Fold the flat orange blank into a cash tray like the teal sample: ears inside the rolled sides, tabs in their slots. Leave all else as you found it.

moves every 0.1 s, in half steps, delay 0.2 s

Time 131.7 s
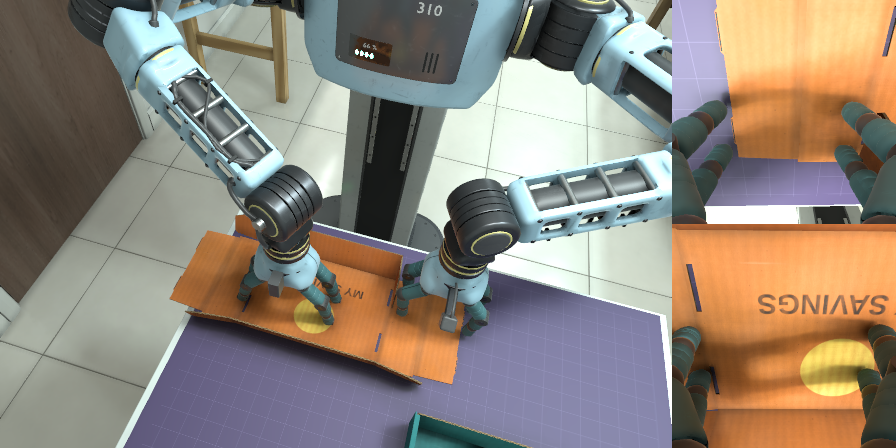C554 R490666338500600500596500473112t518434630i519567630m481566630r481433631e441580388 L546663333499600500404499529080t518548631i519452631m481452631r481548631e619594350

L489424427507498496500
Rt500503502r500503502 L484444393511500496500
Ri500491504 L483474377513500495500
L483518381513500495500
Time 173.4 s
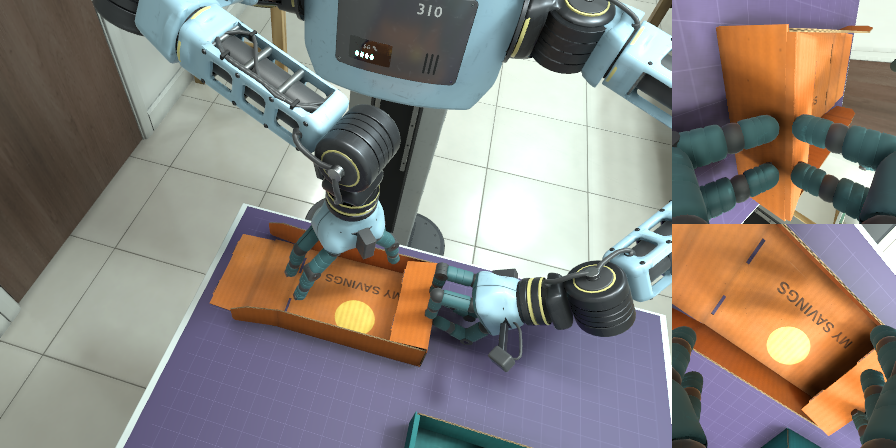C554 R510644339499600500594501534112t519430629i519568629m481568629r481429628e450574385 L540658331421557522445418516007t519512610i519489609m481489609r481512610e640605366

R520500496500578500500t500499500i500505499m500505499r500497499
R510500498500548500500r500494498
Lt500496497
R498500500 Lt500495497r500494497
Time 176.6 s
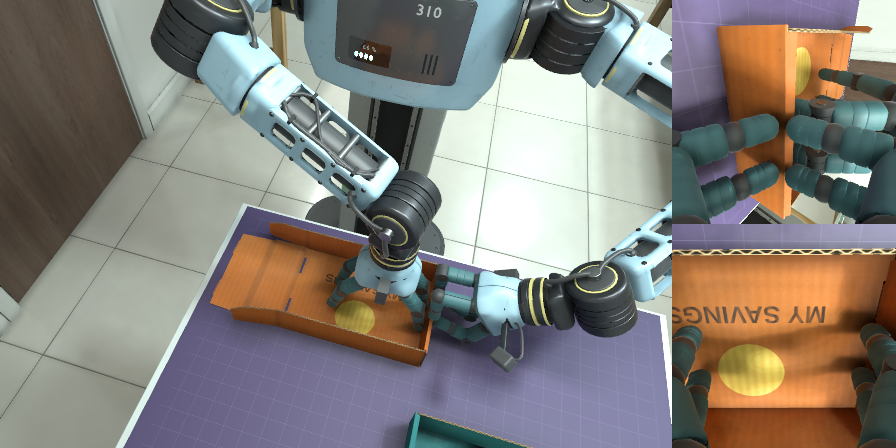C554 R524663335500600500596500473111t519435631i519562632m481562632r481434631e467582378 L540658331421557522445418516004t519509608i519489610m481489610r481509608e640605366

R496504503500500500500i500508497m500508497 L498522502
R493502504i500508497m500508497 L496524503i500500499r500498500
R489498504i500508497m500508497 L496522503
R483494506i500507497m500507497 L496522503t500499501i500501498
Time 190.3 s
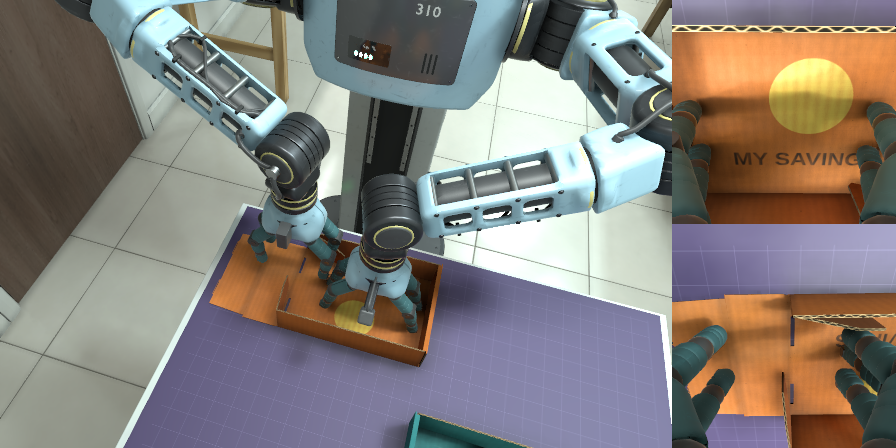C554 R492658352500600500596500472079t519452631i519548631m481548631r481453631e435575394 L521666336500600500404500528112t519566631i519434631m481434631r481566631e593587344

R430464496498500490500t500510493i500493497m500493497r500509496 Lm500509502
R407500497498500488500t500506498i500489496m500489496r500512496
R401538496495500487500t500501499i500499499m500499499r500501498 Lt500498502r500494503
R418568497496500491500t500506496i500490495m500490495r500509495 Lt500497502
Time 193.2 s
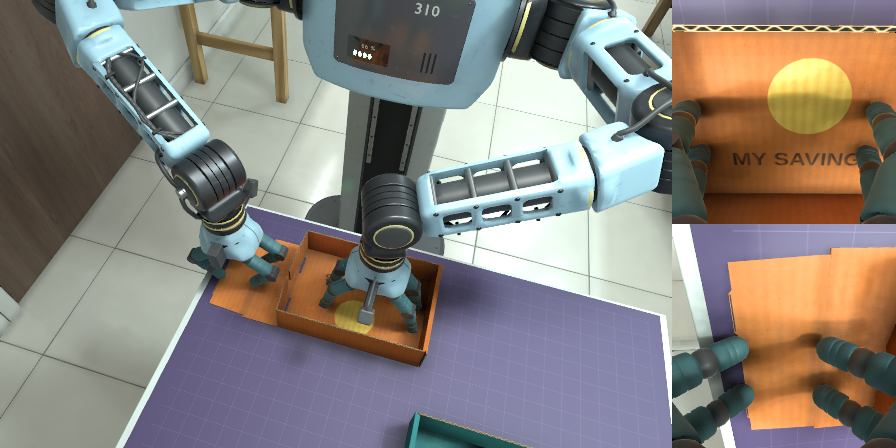C554 R472669350509600497596490473040t519471613i519527612m481527612r481471613e422584404 L521666336500600500404500528112t519566631i519433631m481434631r481566631e593587344

R514484497t500505498i500494498m500494498r500507497
R514486497t500506497i500493497m500493497r500509496 Lt500499501r500495503
R515490495m500495498 Li500510504m500509504
R515492495i500499500m500499500r500508497
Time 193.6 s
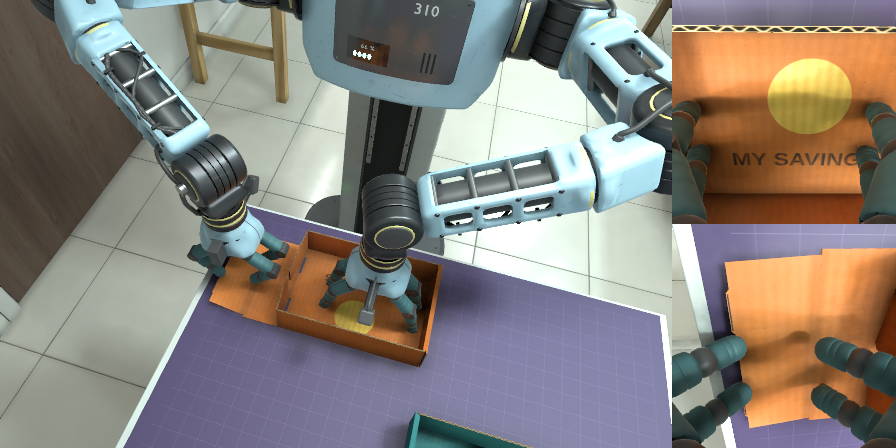C554 R473667350509600497596490473039t519469614i519525611m481525611r481469614e422583404 L521666336500600500404500528112t518566631i519434630m481434630r481566631e594587344

R515494495t500504498i500502501m500502501r500505498 Li500510504r500496502
R517492494t500503498i500503501m500503501r500504498 Lr500496501
R519490494t500503499i500503501m500503501
R523486493t500502499i500503501m500503501r500503499e511486492
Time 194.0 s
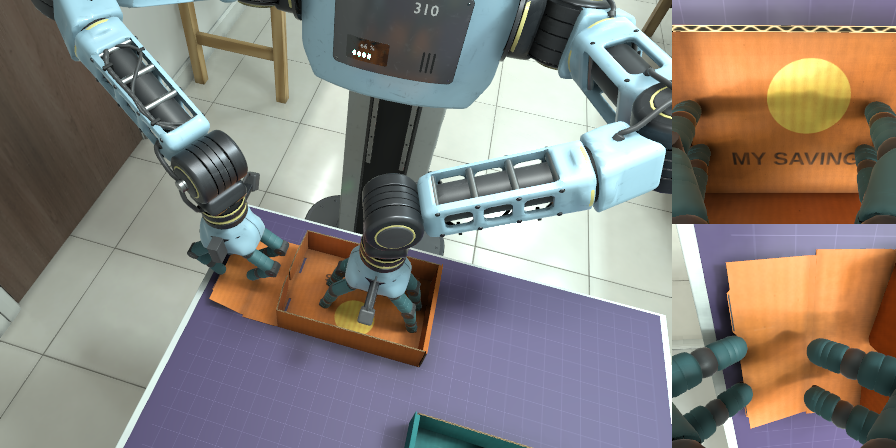C554 R473665350509600497596490472035t519470614i519522610m481522610r481470614e422583404 L521666336499600500404499528112t518565632i519434631m481434631r481565632e594587344

R527482492e511486492 Lt500500499m500510503r500497501
R531480492i500502501m500502501
R531480492500494498500t500505498i500499500m500499500r500507497 Lr500497501
R510486498496466501500t500506497i500497499m500497499r500508497
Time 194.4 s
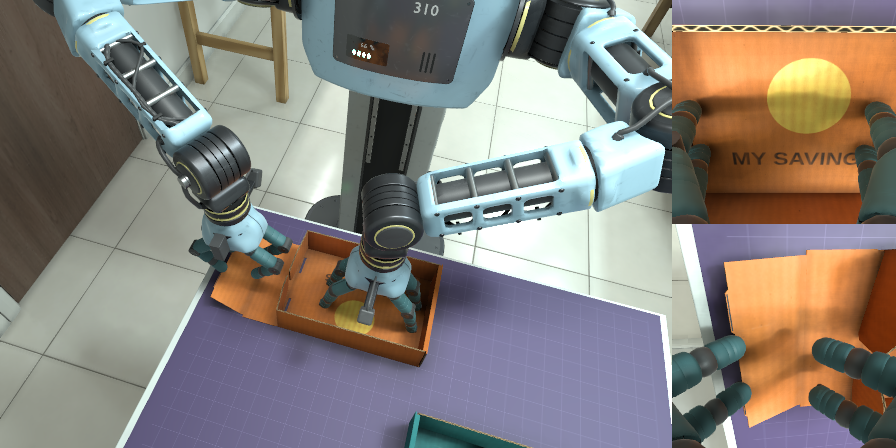C554 R475662349509600497596491472040t519469615i519525611m481525611r481469615e424580403 L521666336500600500404500528112t519565631i519434631m481434631r481565632e594587344

R481494506495430503500
R451502512493394506500e472514532 Li500510503
R436506515494370509500t500498500i500505502m500505502r500500499e470516535
R432508516494358511500t500498500i500505502m500505502e476512532 Lt500499501m500508503
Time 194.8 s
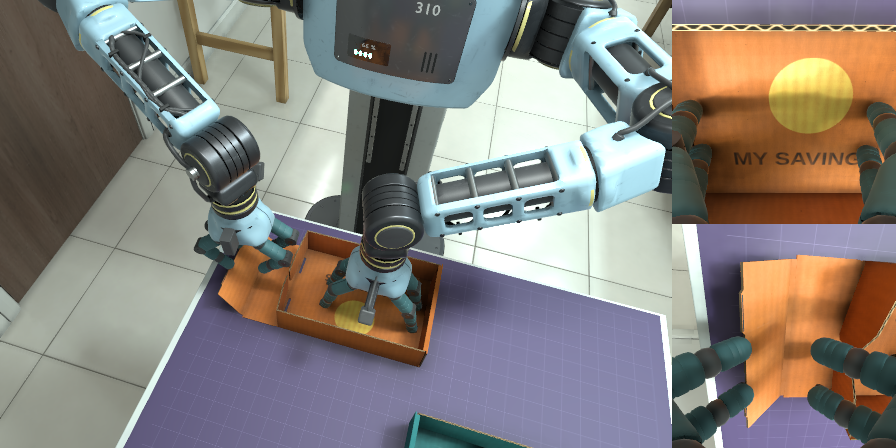C554 R476659349508600497599492487033t519474612i519523610m481523610r481472613e423580404 L521666336500600500404500528112t519566630i519435632m481435631r481567631e593587344

R436514517497352513500e479514527
R444522518499356513500e482516522 Lm500507503
R454530516500366510500e487518515 Li500508502
R468542511502400508500 Lt499498501m500507502
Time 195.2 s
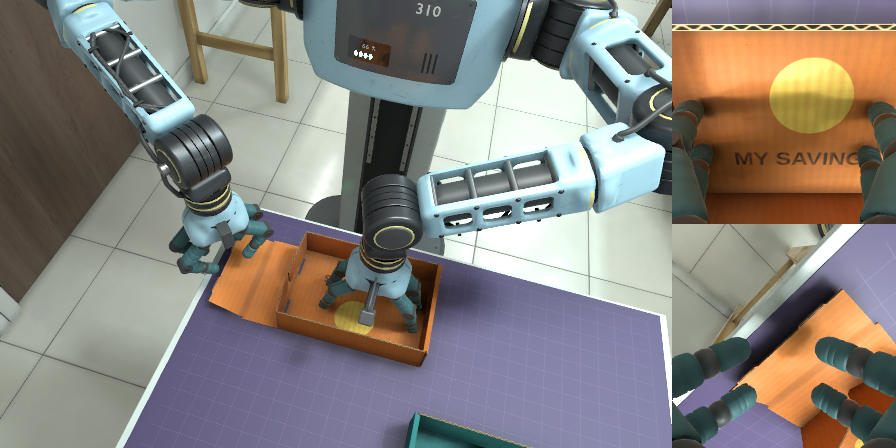C554 R464661352504600499575498566038t519472612i519527612m481527612r481473612e418583410 L521666336500600500404500527112t519567631i519435631m481435632r481567631e593586344

R481550506501440504500 Lm500507502r500495502
R492538502500472502500 Li500507503
R498522500 Lr500494502
Lm500506502
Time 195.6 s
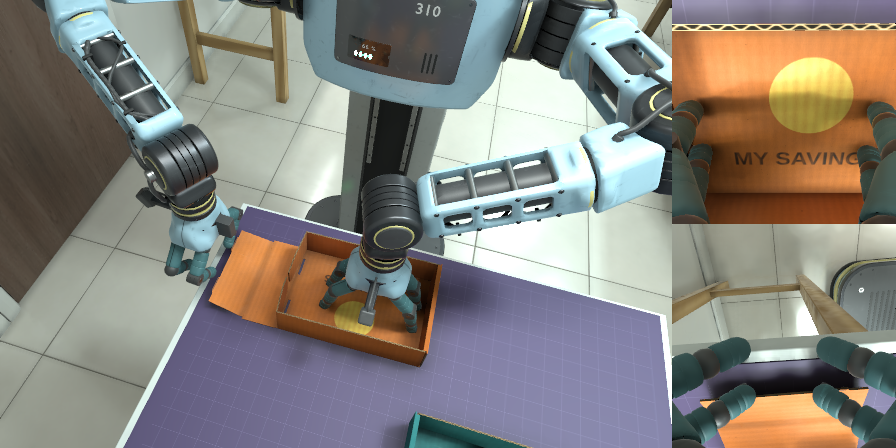C554 R459668354500600500530500595039t519472612i519527612m481527612r481472612e417586411 L521666336500600500404500527112t519567631i519435631m481435631r481567631e593586344

hold
hold
R504502497
R505500493500498500500
R511490492
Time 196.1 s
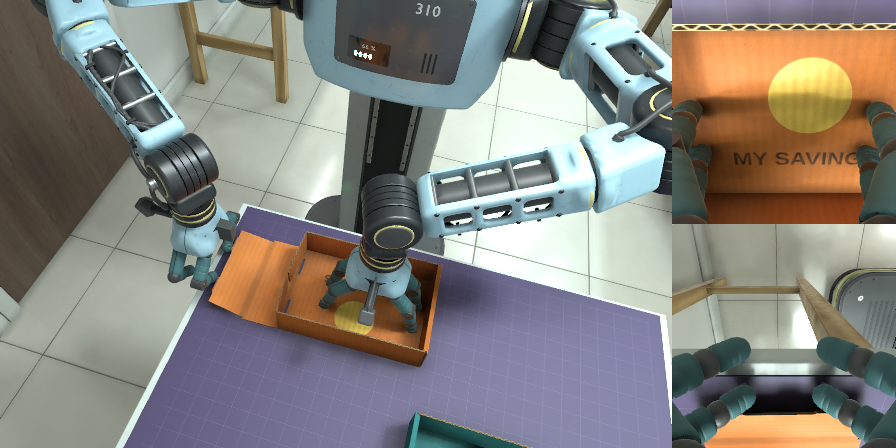C554 R459669354500600500527500596039t519472612i519527612m481527612r481472612e417587411 L521666336500600500404500527112t519566631i519434631m481434631r481566631e593586344

R517476492
R525466493
R533462491
R540466488
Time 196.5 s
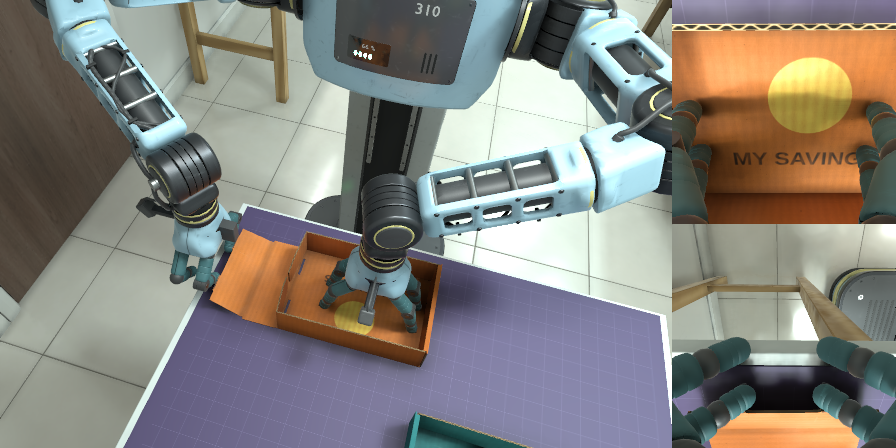C554 R460668353500600500526500596039t519472612i519527612m481528612r481472612e417586410 L521666336500600500404500527112t519566631i519434631m481434631r481566631e593586344

R546472486
R548482486e526484468
R551492487500500500500 Lr500496502
R549500488
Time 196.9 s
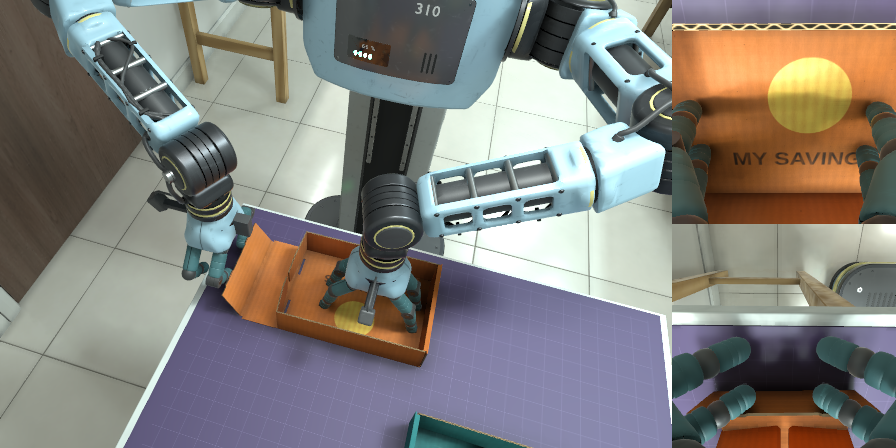C554 R467662351500600500526500596039t519472612i519527612m481528612r481472612e421584406 L521666336500600500404500527112t519566631i519434631m481434631r481566631e593586344

R547504488r500499501
R538508488
R531510492 Li500507502
R519508494 Lm500506502
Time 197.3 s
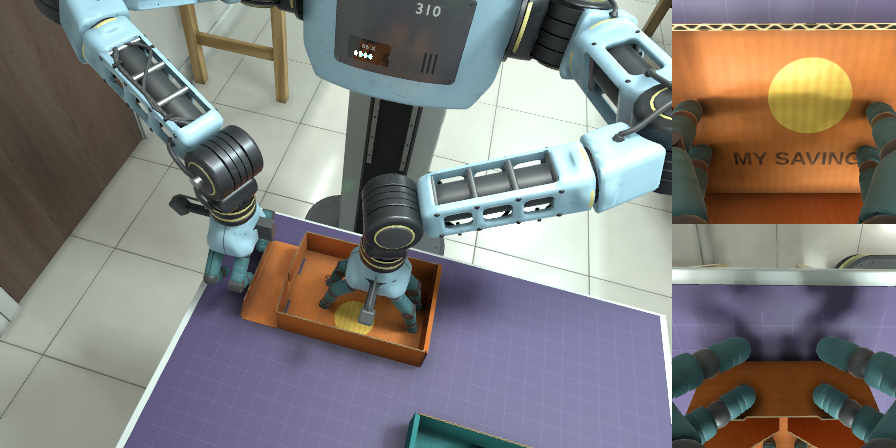C554 R474662349500600500526500596039t519472612i519527612m481528612r481472612e424583402 L521666336500600500404500527112t519566631i519434631m481434631r481566631e593586344

R508504498
R486496503
R465488509500502498500t500493506i500509507m500509507r500491507
R446478515497518486500t500488512i500513513m500516514r500485514
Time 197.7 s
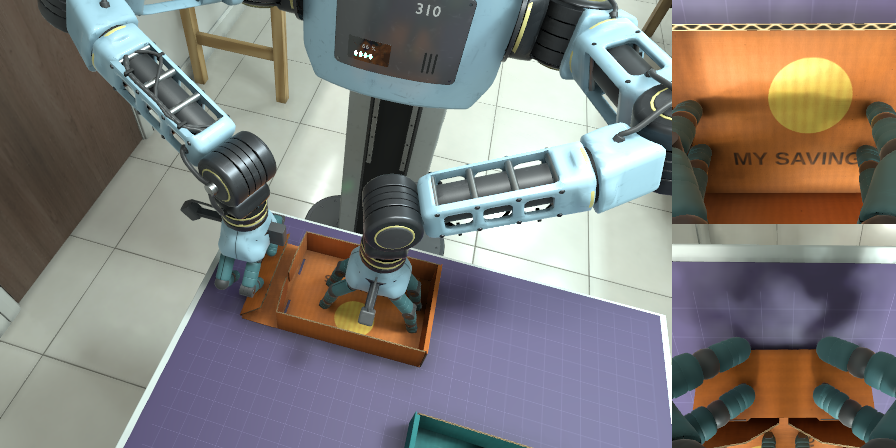C554 R477663348500600500526500596039t519472612i519527612m481528612r481472612e426583399 L521666336500600500404500527112t519566631i519434631m481434631r481566631e593586344

R440470517496538472500m500516514e441506582 Lm500505502r500495501
R450462514497572458500t500494506m500512510r500494506e438514595
R466458511505600446500m500505504r500500501e445518597 Li500506502
R487458505515618436500m500498499e455526587 Lm500505503
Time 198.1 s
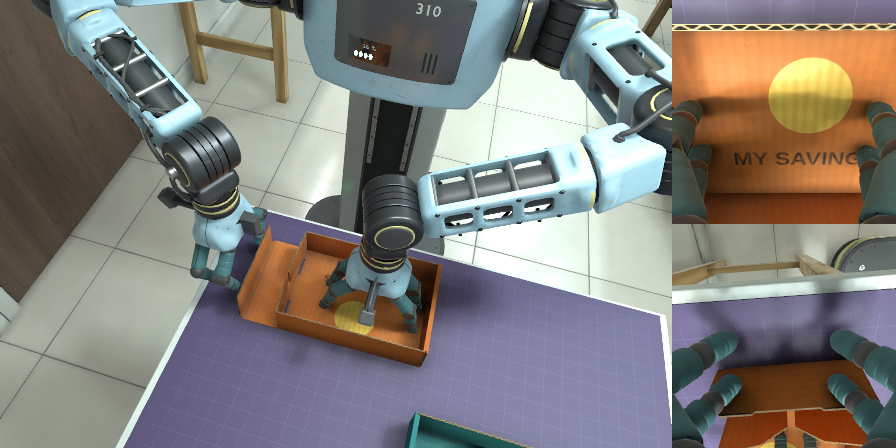C554 R469659350509600498538499593062t519461623i519539624m481543625r481458625e420584407 L521666336500600500404500527112t519566631i519434631m481434631r481566631e593586344

R502464500526622429500m500495497e464532575 Li500506503
R515478495536618425500e475534556
R525490491543612424500e482536542 Lr500496502
R532510489550600424500e489538525 Lm500506502
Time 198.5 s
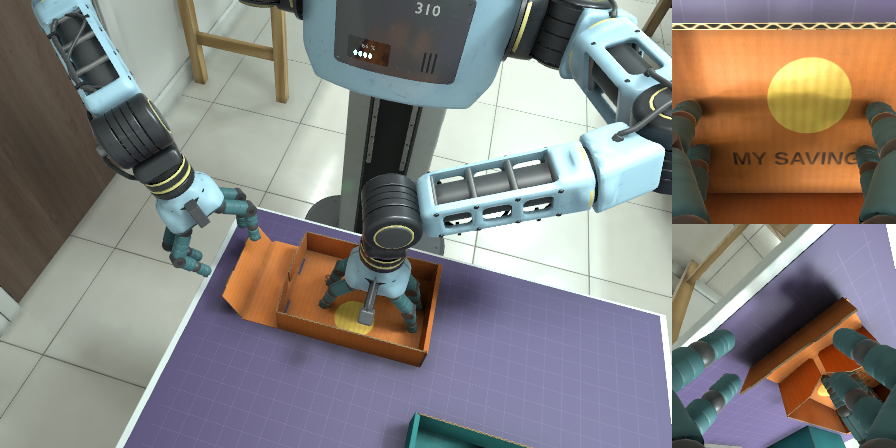C554 R467653351540591490581470551065t519460625i519541625m481542626r481459625e412587421 L521666336500600500404500527112t519566631i519434631m481433632r481565631e593586344

R536528488550584426500
R540542488536556448500 Li500507502
R545548489520530469500
R547538488
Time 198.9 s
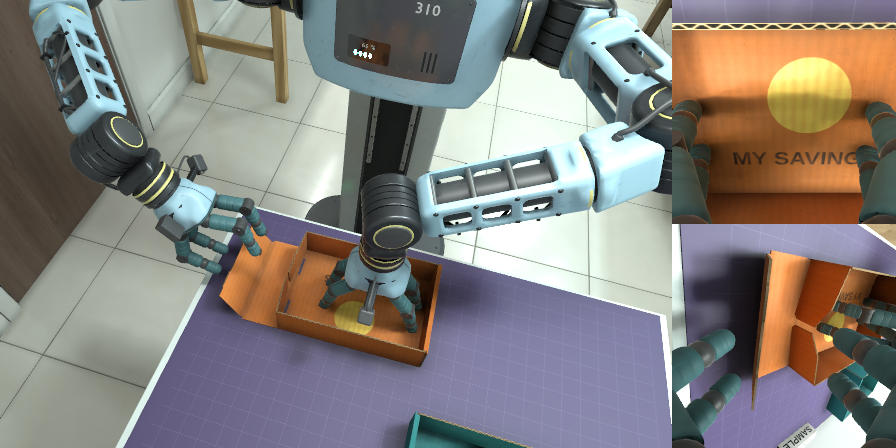C554 R474655349569570482569428488065t519460625i519541625m481541625r481459625e409595427 L521666336500600500404500527112t519566631i519434631m481434632r481566631e593586344

R545524489 Lt499500500
R535510491 Lm500506501r500496502
R525502495
R518492496
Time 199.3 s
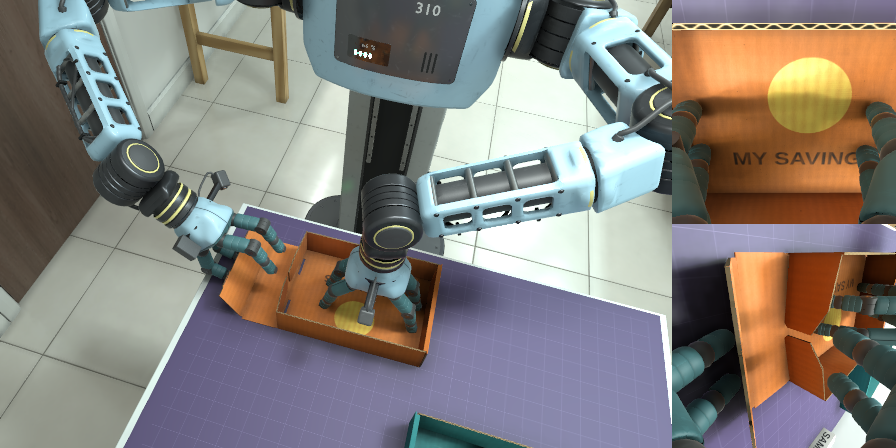C554 R480659347572567480564426482065t519460625i519541625m481541625r481459625e410597423 L521666336500600500404500527112t518566631i519434631m481434631r481566631e593586344

R512484498
R512474498
R516466497e502480498
R521460494 Lr500496501
